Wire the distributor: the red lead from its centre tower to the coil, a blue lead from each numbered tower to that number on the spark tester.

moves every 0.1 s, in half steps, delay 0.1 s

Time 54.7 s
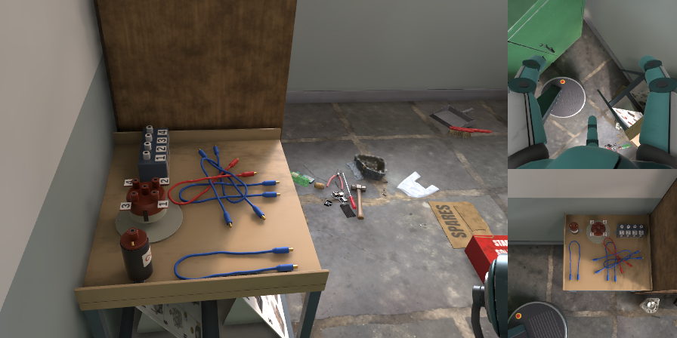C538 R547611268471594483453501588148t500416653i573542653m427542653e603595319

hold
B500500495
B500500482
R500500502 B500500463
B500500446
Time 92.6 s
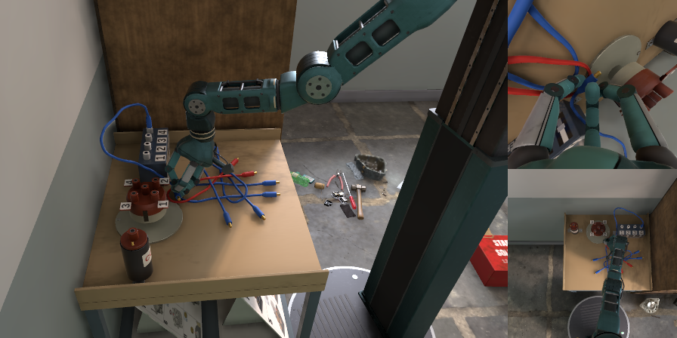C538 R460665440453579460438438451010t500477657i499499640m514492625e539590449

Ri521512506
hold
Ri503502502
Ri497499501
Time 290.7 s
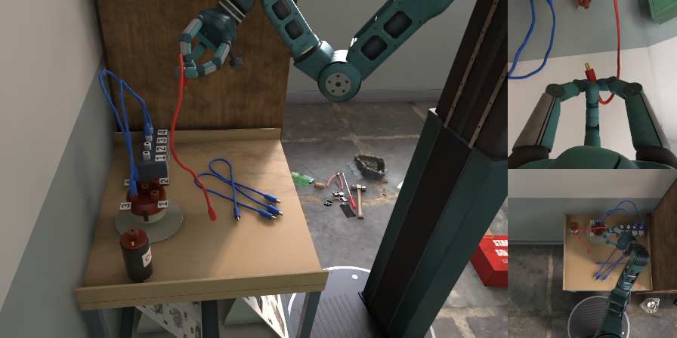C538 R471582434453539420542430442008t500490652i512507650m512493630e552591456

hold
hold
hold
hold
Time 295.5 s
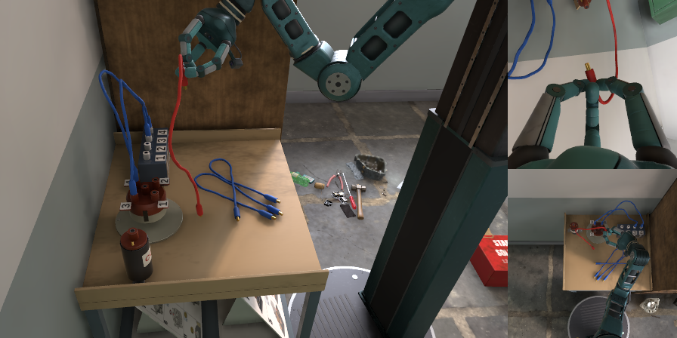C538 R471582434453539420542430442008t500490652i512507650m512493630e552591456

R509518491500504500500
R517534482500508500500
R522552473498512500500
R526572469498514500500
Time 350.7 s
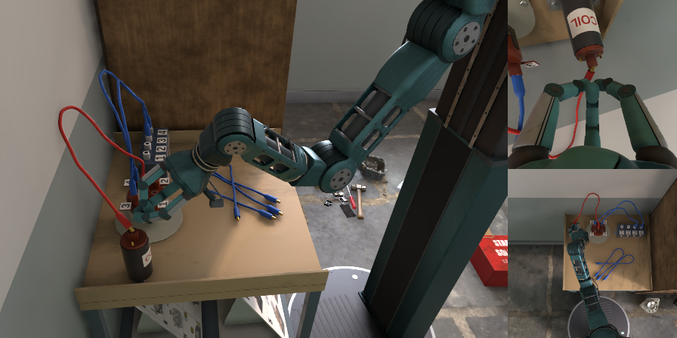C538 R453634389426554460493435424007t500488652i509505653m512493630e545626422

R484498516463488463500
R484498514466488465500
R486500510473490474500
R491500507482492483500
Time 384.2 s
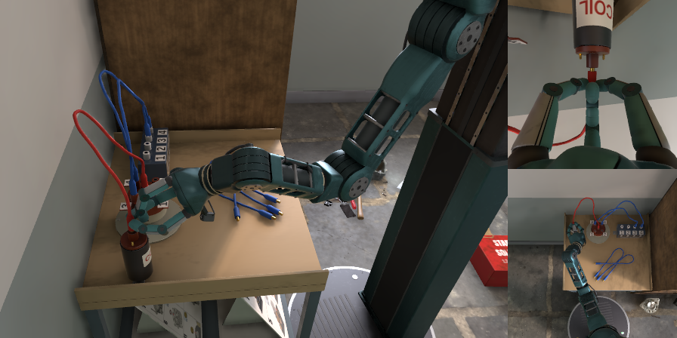C538 R452635386413534465517453413010t500486652i510506649m512493630e556633422

R500518502
hold
R502520502
hold
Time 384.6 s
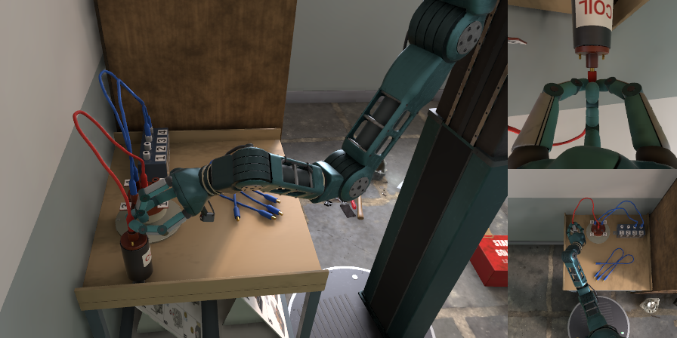C538 R452635385413534465517453413009t500487652i511506649m512493630e556633422

R502522502
hold
R500524502
R499526504
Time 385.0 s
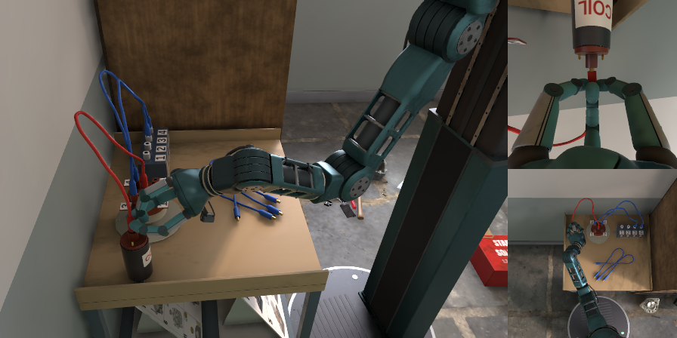C538 R452635385413534465517453413009t500487652i511506649m512493630e557633422

hold
R501526504
hold
R500528502
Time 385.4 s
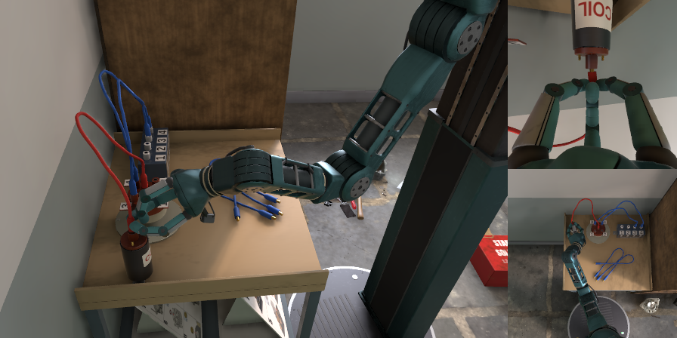C538 R452635385413533465517453413009t500489652i512507649m512493630e557633422

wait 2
R499528504
hold
R497528506
hold
R497530506
R497530508
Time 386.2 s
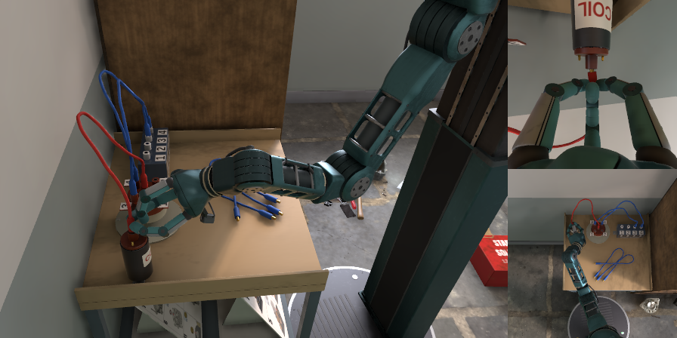C538 R452635385412533465517453413009t500489651i512507649m512493630e557633422

hold
R495530509
hold
hold
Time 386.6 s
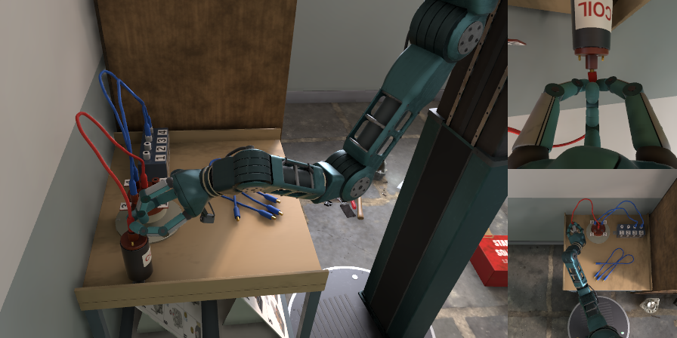C538 R452635385413533464517453414009t500489651i512507649m512493630e557633422

hold
hold
hold
R497530508503502492500
R497530508501502492500
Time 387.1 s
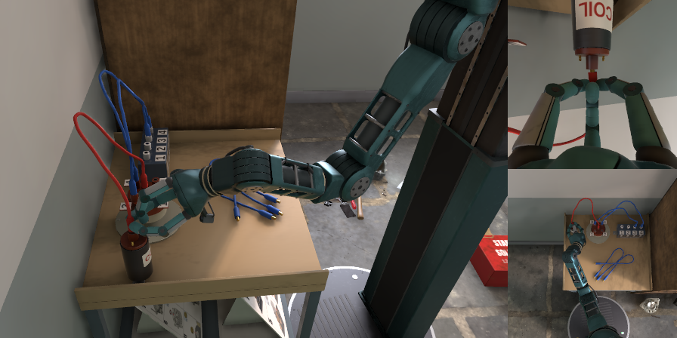C538 R452635385413533464517453414009t500489651i512507649m512493630e557633422

R497530508501502492500
R497530508499502490500
R497532508499500490500
R499532506499500490500
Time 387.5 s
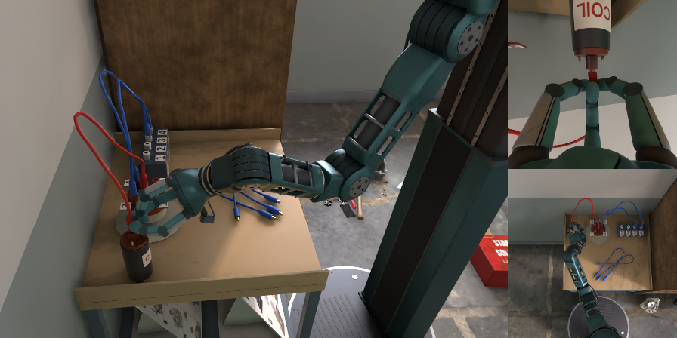C538 R451635386413534464516450415009t500490651i512507649m512493630e556633422

R499532506499500490500
hold
R497532504501500490500
R499532504501502490500
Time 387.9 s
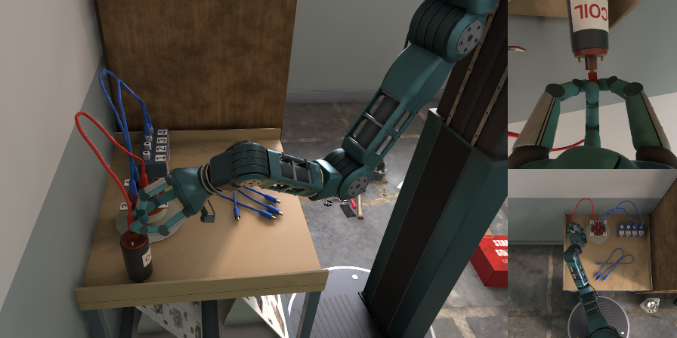C538 R452636386414534462515447416009t500490651i513507649m512493630e556633423

hold
R499532504503500492500
hold
hold
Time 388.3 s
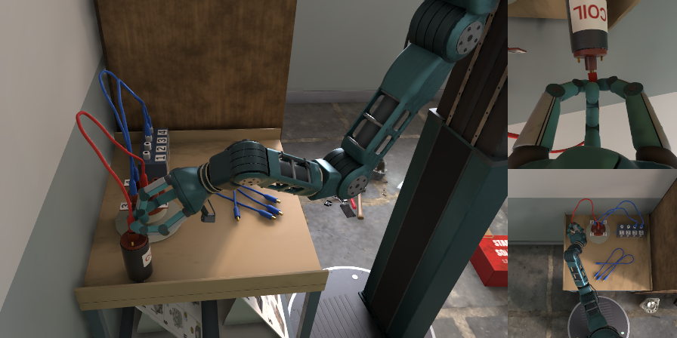C538 R452636386414535462515446417008t500490651i513507649m512493630e555633423

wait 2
R499534504
R499536504
R499538504
hold
R499540504
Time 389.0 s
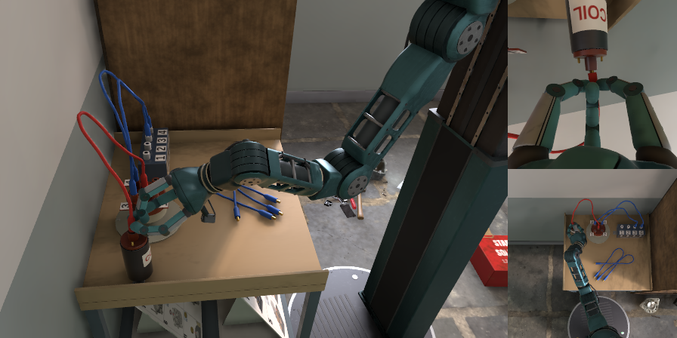C538 R452636386414535462515446417008t500491651i513507649m512493630e556633423

hold
R499540504
R497542504
hold
R499542504
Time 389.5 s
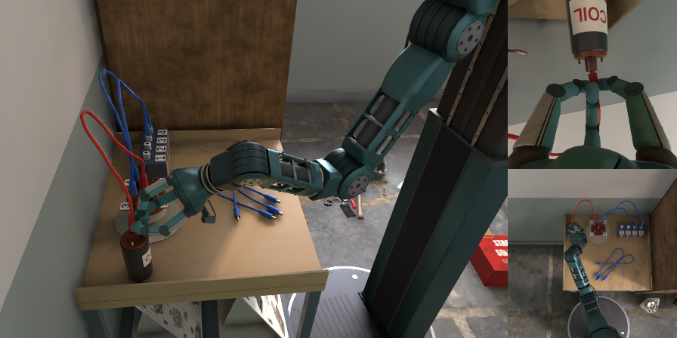C538 R452636386414534462515446417008t500492650i513508650m512493630e556633423

hold
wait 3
R497542504
R495542503
R495542505
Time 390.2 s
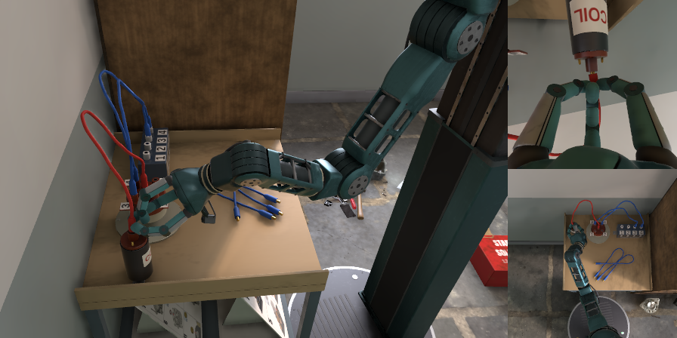C538 R452636386414534462515446417008t500492650i514508650m512493630e556633423

hold
R493544505
hold
R493542507
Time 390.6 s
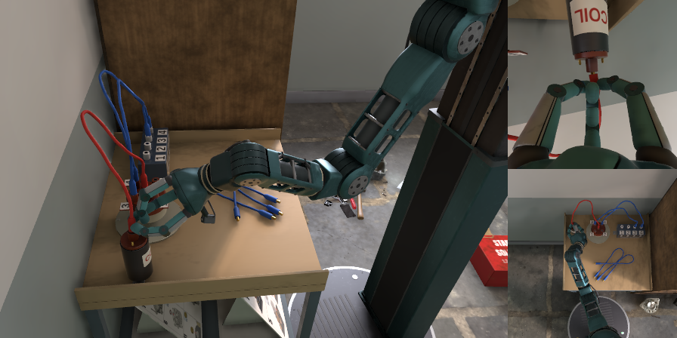C538 R452636386414534462515446418008t500493649i514508650m512493630e556633423

R493542507
hold
hold
R495542507t500499498
Rt500498496
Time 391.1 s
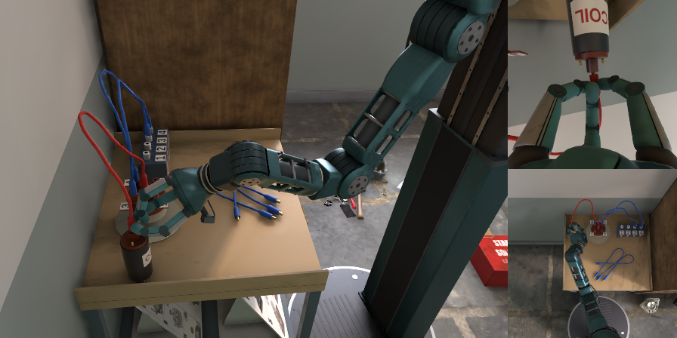C538 R452637386414535462515446417008t500493649i515508650m512493630e556633423

R497534506t500496496
R499532508t500502495
Rt500511491
R500528514t500521486
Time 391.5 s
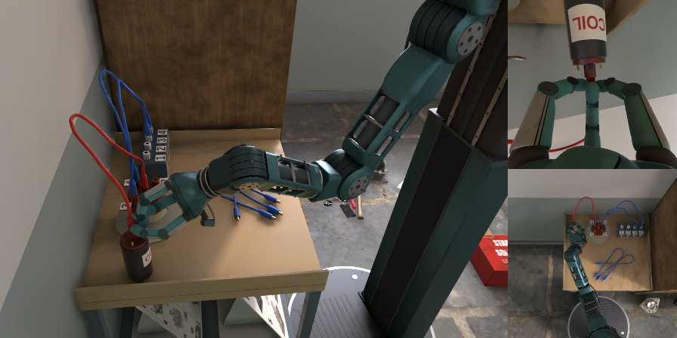C538 R452638385415535461515446417010t500485648i509505648m512493630e556633423

hold
R502528512
hold
hold
hold
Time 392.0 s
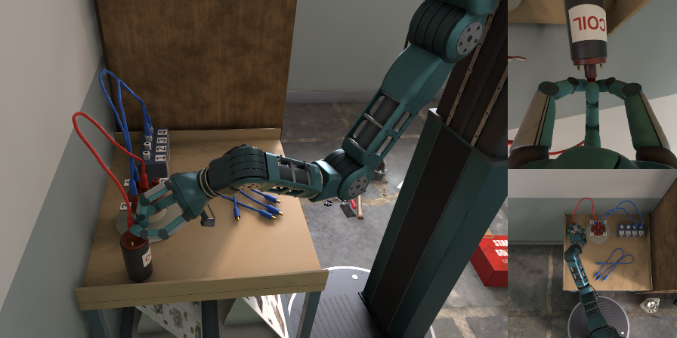C538 R451638385415535462515446417009t500486648i510506648m512493630e556633423

R502528512
R503526510
R503522510
R503518508
R501510508
R501502506
R501498506
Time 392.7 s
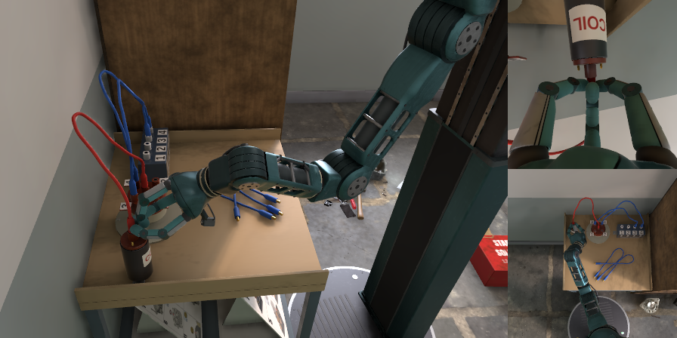C538 R451638385415536462514447417009t500486648i510506648m512493630e556633423

R501494504
R501492504
hold
hold
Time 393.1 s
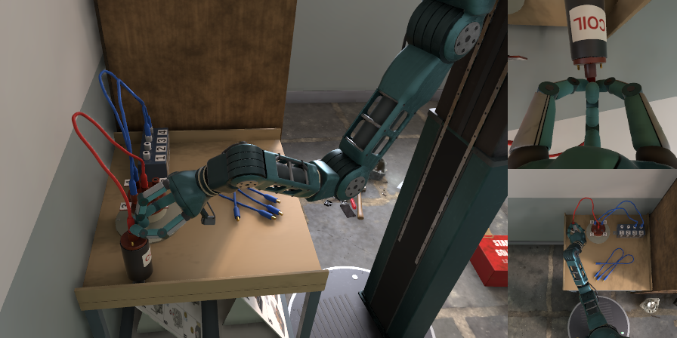C538 R451638385416539463513447416009t500485648i510506648m512493630e555632422

Rt500490501i510506498
Rt500486501
Rt500485499i510506498
Rt500496499i512507503
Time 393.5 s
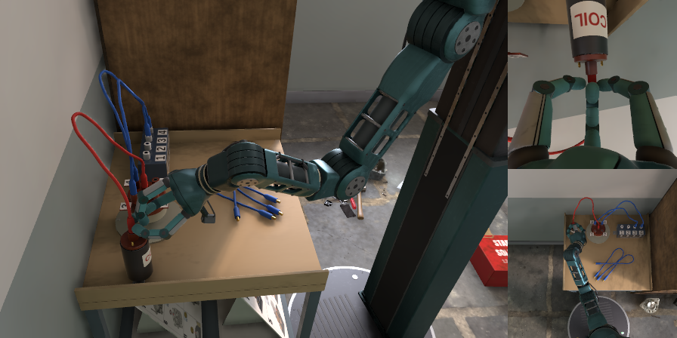C538 R452637386415538463513447416021t500476649i516509646m512493630e555632422

Rt500506499i505503505
Rt500510500i500500505
Ri497498503
Ri497498502
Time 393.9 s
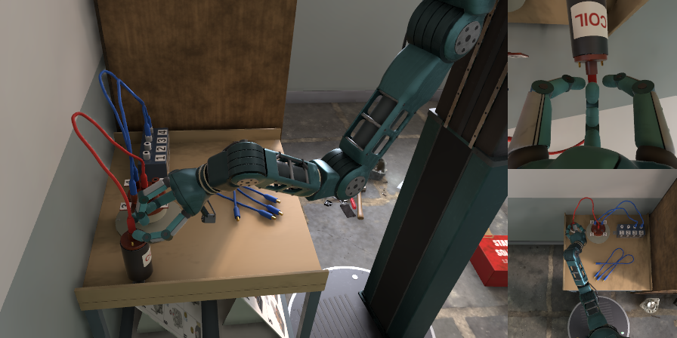C538 R451637386415538463513447416023t500480647i523513651m512493630e555632422

hold
hold
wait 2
R504498503t500500501
R509496505
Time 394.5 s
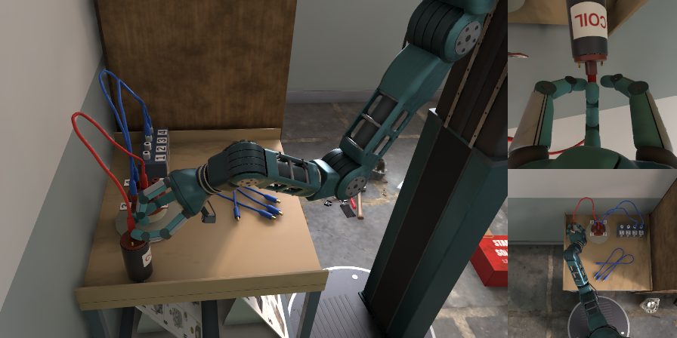C538 R452637386415538463513447416020t500482647i520512652m512493630e555632422

R517494508t500499501
R527490512
R540494518
R551502525
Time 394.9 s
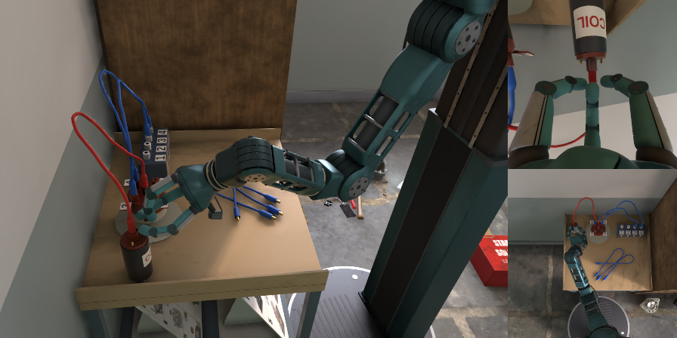C538 R456636388415538463513447416020t500482649i520512652m512493630e557634423

R560514530t500499501
R564524535
R560528534t500499501
R549528529
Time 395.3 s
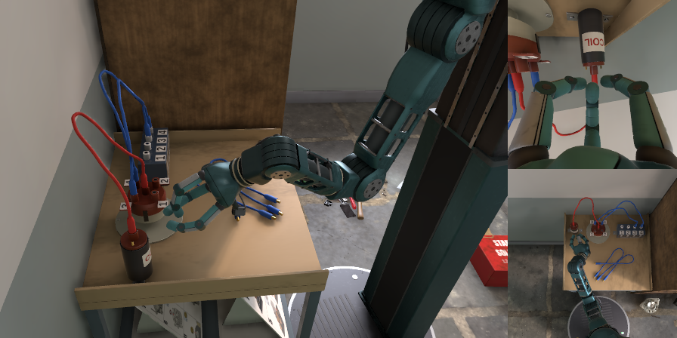C538 R468639394415538463513447416021t500481649i520512652m512493630e567639429

R534522521t500499501
R520514513
R509506505t500498501
Rt500498501
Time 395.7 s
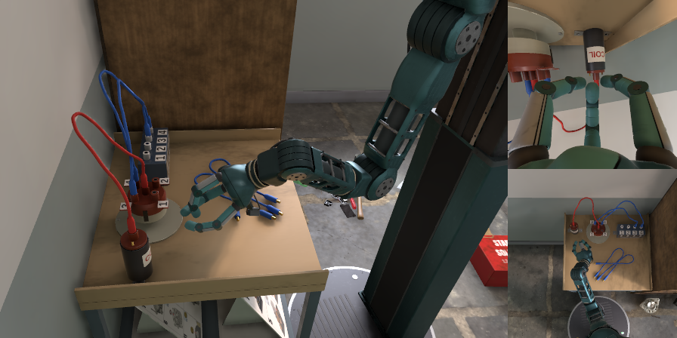C538 R475643398415538463513447416021t500480651i520512652m512493630e576642434

Rt500498501
Rt500498501
hold
R500494500t500499501e500494500
R500482500e500482500
R500468500e500468500
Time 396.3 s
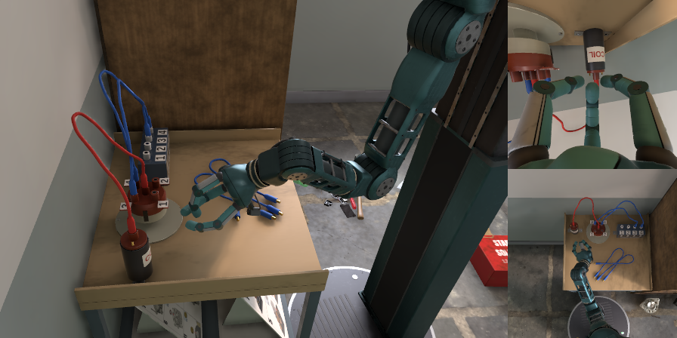C538 R475642398415538463513447416024t500477652i520512652m512493630e576642434

R500458500e500458500
R500448500e496454497
R500444500e494454497
R500450500e496456497
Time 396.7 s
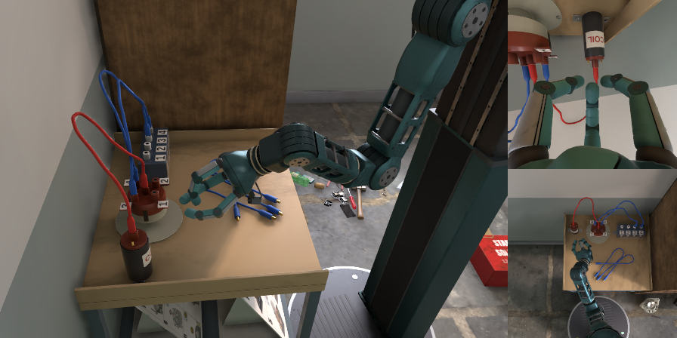C538 R475633398415538463513447416024t500476653i520512652m512493630e576634434

R500456500e500456500
R500456500e500456500
R500458500e502456500
R500458500e502456500
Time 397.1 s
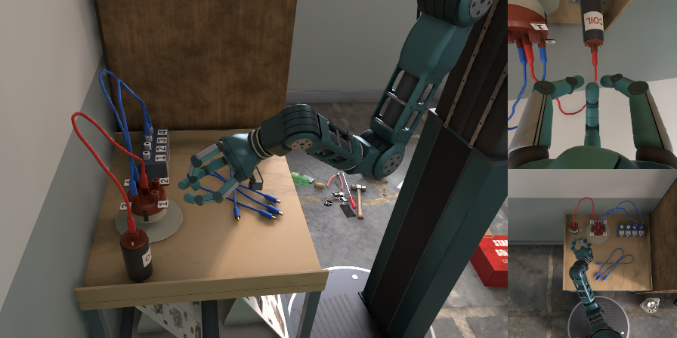C538 R475623398415538463513447416024t500476653i520512652m512493630e576625434

R500460500e502456500
R500454500e500456500
R500456500e500456500
R500456500e500456500
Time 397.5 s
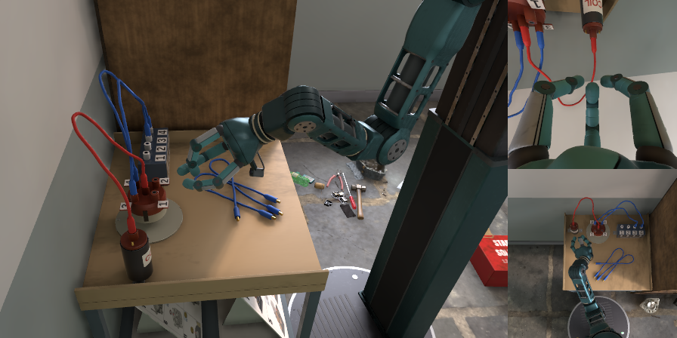C538 R475614398415538463513447416024t500476653i520512652m512493630e576616434

R500458500e500456500
R500456500e500456500
R500460500e502456500
R500470500e506458503
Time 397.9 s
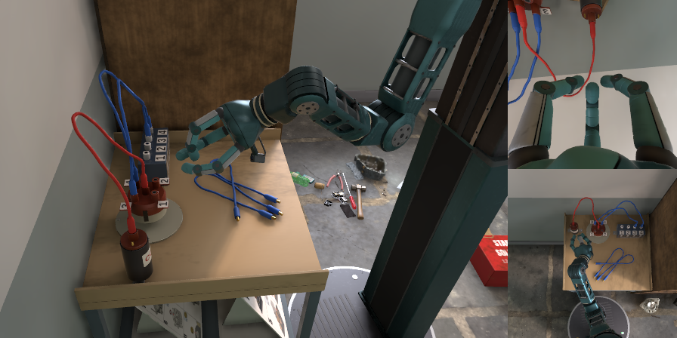C538 R475605398415538463513447416024t500476653i520512652m512493630e576607434

R500482500e506472503
hold
hold
R500500500
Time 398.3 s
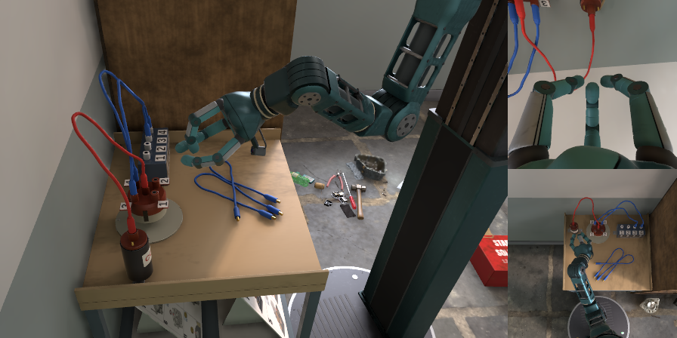C538 R475602398415538463513447416024t500476653i520512652m512493630e576601434

hold
hold
R503504505496502497500
R505510509493506493500
R508520513487510488500
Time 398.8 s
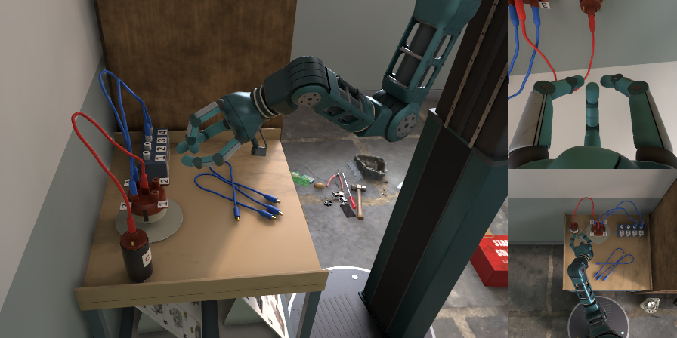C538 R475603398416539463512446417024t500476653i520512652m512493630e576601434

R509530519484514484500
R517542526477520477500
R520548531474526472500
R521554535470530470500
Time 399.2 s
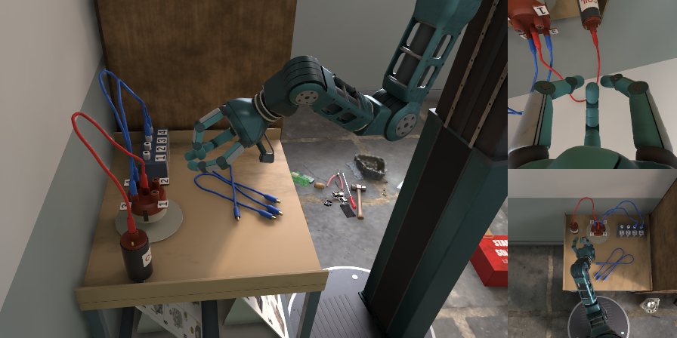C538 R478610403417545467494435425024t500476653i520512652m512493630e577602435

R519556535470530468500
R519554535470530468500
R519554535470532468500
R519554535472534468500
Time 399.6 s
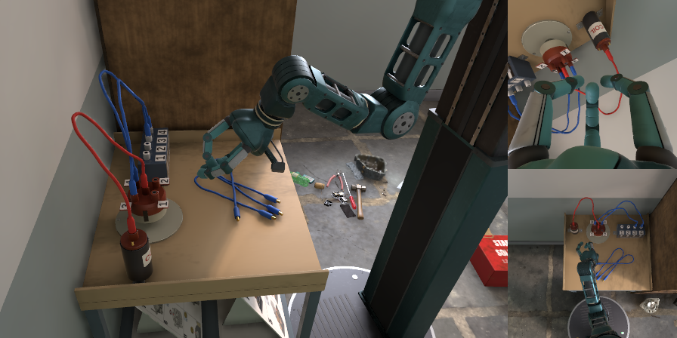C538 R482622410422557474464425444024t500476653i520512652m512493630e577602437

R519554535472534468500
R519552535472534468500
R519552535472534468500
R517552535474534468500
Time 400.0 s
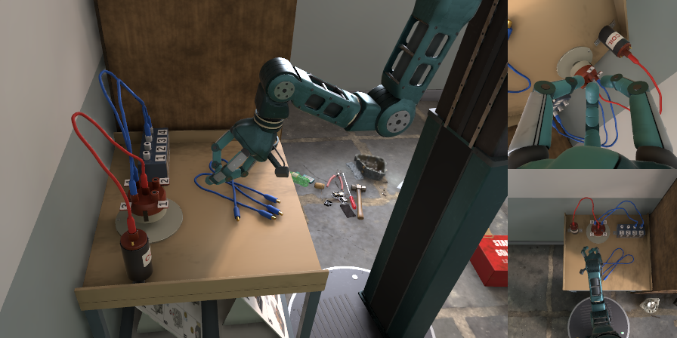C538 R487633418430569480437428472024t500476653i520512652m512493630e576602439

R517552535474534468500
R519554535474536468500
R519554535474536468500
R519554535474536468500
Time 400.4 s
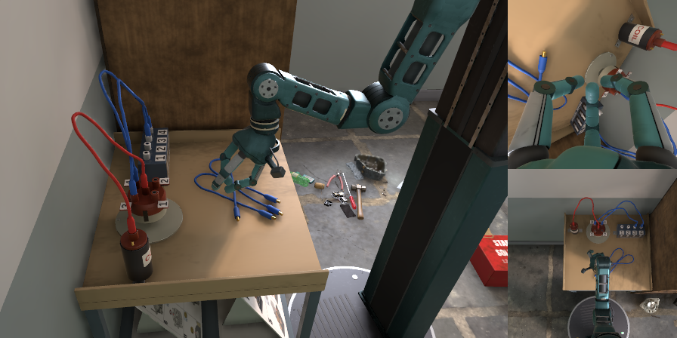C538 R491644425442579482419441503024t500476653i520512652m512493630e574601442

R519552535474536468500
R517550535476534468500
R516548532478530469500
R514542528480526471500
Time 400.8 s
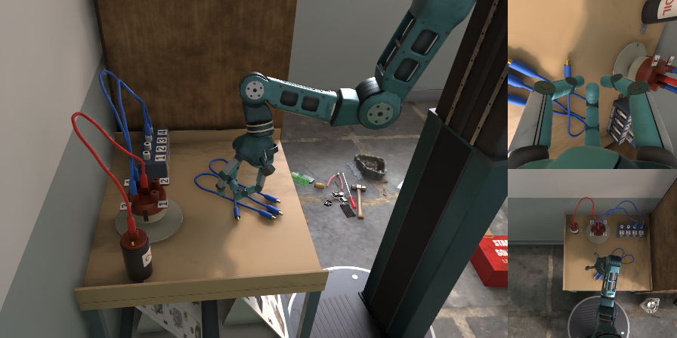C538 R495655432456587480413464532024t500476653i520512652m512493630e571601445

R511534522483520476500
R508524515490512485500
R505514509495508489500
R503506505
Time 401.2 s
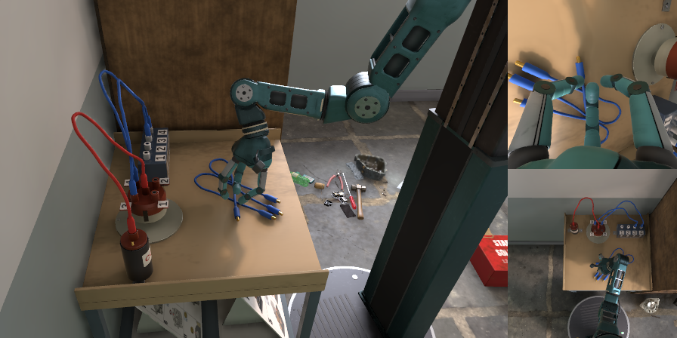C538 R497662436467591475413481546024t500476653i520512652m512493630e566599448

R500500500498502498500
hold
R498500500
hold
R500502500500498500500
R500506498499494494500
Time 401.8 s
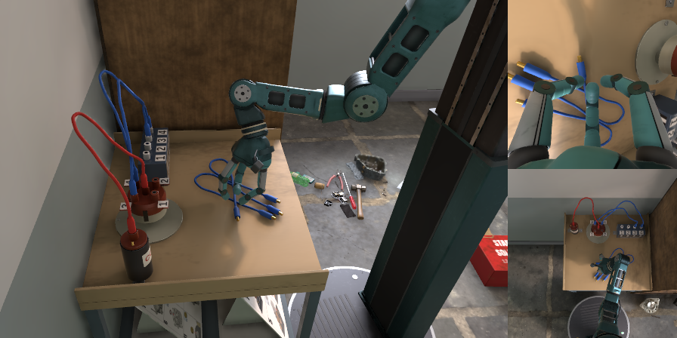C538 R498662436468591475414483548024t500476653i520512652m512493630e565599449

R501514496496492487500
R501522496495488479500
R501526494493486475500
R499526494493484475500
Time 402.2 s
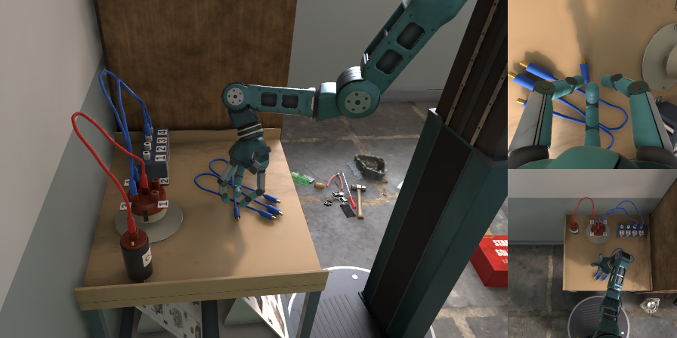C538 R498665435477593471410491543024t500476653i520512652m512493630e559596449

R501524494493486477500
R501520496495490481500
R503512496496492485500
R505506497
